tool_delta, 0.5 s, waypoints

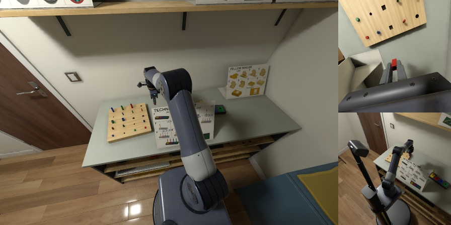R -107 576 607, 0 100 0, -22 0 98, 14. Base. Head -9 49. Camera 1598, 0 76 65, 100 0 0

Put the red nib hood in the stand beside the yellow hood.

R301490500500499509486 B500500500
